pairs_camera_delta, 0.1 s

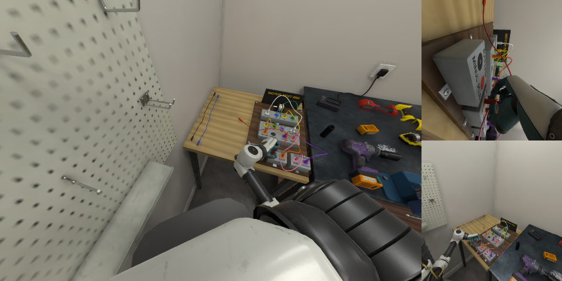R 331 61 706, 81 44 39, 26 -86 44, 0, tips 14 36 106, 21 56 108, 6 44 65, -10 42 58, -22 41 53. Base. Head -22 53. Camera 666, 0 -59 -81

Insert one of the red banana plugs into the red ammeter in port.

position x=+0 y=+1 z=+0 rotation rx=-0.3 ry=+0.0 rz=+0.1 grip=+9 thumb thumb_x=+3 thumb_y=-8 thumb_z=+2 index index_x=-2 index_y=+10 index_z=+0 middle middle_x=+0 middle_y=-1 middle_z=+8 ring ring_x=+0 ring_y=-1 ring_z=+5 little little_x=+1 little_y=-2 little_z=+6 | base forward=+0 left=+0 turn_left=+0.0
